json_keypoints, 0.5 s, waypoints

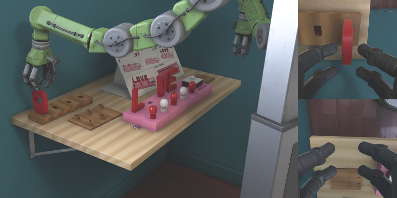R 405 -407 175, 0 0 -100, -35 94 0, 30, tips 18 -23 146, 18 23 147, -18 23 146, -18 -23 147. L 636 465 143, 14 4 -99, -23 97 0, 26, tips 18 21 146, 18 -21 146, -18 -21 147, -18 21 146. Base. Camera -723 1114 732, 69 -60 -40, -64 -76 4
{"right": {"points": [404.9, -406.7, 295.2, 413.8, -430.5, 175.3, 396.3, -383.6, 175.1], "thumb": [18.3, -23.5, 146.2], "index": [18.4, 22.6, 146.6], "middle": [-18.4, 22.6, 146.2], "ring": [-18.4, -23.4, 146.7]}, "left": {"points": [619.0, 460.6, 262.0, 631.1, 487.0, 143.4, 641.5, 442.7, 143.3], "thumb": [18.1, 20.6, 146.5], "index": [18.4, -20.9, 146.4], "middle": [-18.4, -20.7, 146.8], "ring": [-18.4, 20.6, 146.4]}, "base": [0.0, 0.0, 0.000]}

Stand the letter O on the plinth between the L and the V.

{"right": {"points": [404.9, -406.9, 295.3, 413.7, -430.4, 175.3, 396.3, -383.8, 175.2], "index": [18.4, 22.3, 146.7], "middle": [-18.4, 23.5, 146.4], "ring": [-18.4, -23.8, 146.4]}, "left": {"points": [617.7, 459.4, 227.0, 631.0, 480.3, 108.4, 638.9, 446.9, 108.3], "thumb": [18.1, 19.9, 146.6], "index": [18.4, -20.3, 147.3], "middle": [-18.4, -20.0, 146.8], "ring": [-18.4, 19.9, 147.2]}, "base": [-0.1, 0.1, 0.000]}
